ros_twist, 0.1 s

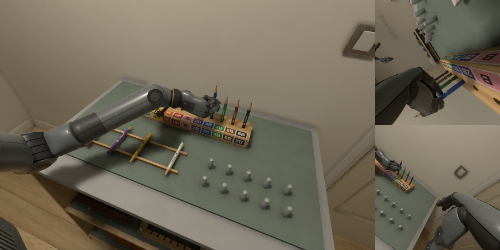R 565 -279 333, 0 1 -100, 92 38 0, 96, tips 17 -13 122, 29 106 123, 6 107 125, -18 107 121. L 712 167 135, 98 -7 -18, 9 99 9, 6, tips 17 -35 123, 25 -58 124, 6 -57 125, -14 -43 56. Base. Camera 209 -131 562, 56 46 -69, 66 -75 4

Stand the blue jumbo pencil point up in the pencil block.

right_twist: {linear: {x: 0.000, y: 0.000, z: 0.000}, angular: {x: 0.00, y: 0.00, z: 0.00}}
right_gripper: {position: 0.096}
right_thumb: {thumb_x: 0.000, thumb_y: 0.000, thumb_z: 0.000}
right_index: {index_x: 0.000, index_y: 0.000, index_z: 0.000}
right_middle: {middle_x: 0.000, middle_y: 0.000, middle_z: 0.000}
right_ring: {ring_x: 0.000, ring_y: 0.000, ring_z: 0.000}
left_twist: {linear: {x: 0.002, y: 0.001, z: -0.026}, angular: {x: 0.00, y: 0.00, z: 0.00}}
left_gripper: {position: 0.000}
left_thumb: {thumb_x: 0.000, thumb_y: 0.000, thumb_z: 0.000}
left_index: {index_x: 0.000, index_y: 0.000, index_z: 0.000}
left_middle: {middle_x: 0.000, middle_y: 0.000, middle_z: 0.000}
left_ring: {ring_x: 0.000, ring_y: 0.000, ring_z: 0.000}
cmd_vel: {linear: {x: 0.000, y: 0.000}, angular: {z: 0.00}}
